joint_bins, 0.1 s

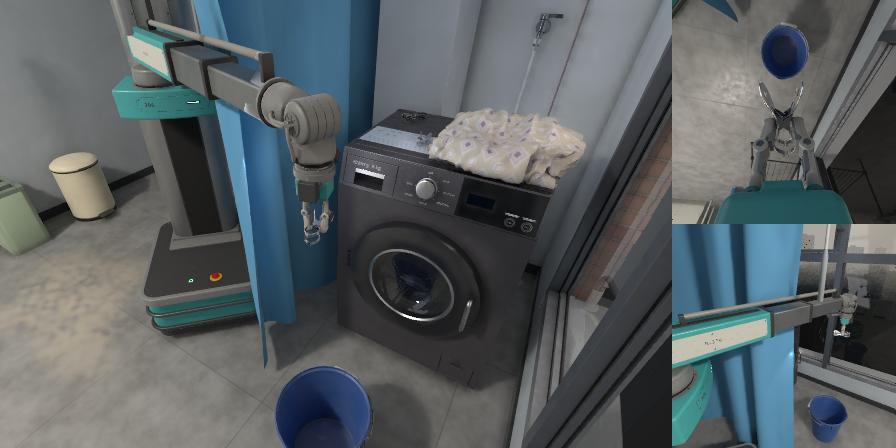R joints -25 180 204 0 -90 -125, 837 360 917, 0 0 -100, 50 87 0, 17. Torso joints 612. Camera 1363 263 1292, -79 20 -57, 24 97 1

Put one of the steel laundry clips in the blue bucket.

128 128 128 128 128 128 52 124
